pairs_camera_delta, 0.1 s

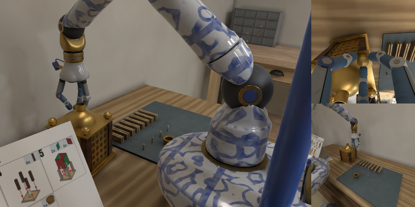R -259 5 910, -6 92 39, 90 -12 42, 26, tips 0 -21 146, 18 10 146, -18 11 146. Base. Camera 542, 6 -92 -39

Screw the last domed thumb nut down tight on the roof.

position x=+0 y=+1 z=-1 rotation rx=+1.7 ry=-28.0 rz=-11.6 grip=+3 thumb thumb_x=+0 thumb_y=-1 thumb_z=+1 index index_x=+2 index_y=+1 index_z=+0 middle middle_x=-2 middle_y=+1 middle_z=+0 | base forward=+0 left=+0 turn_left=+0.0
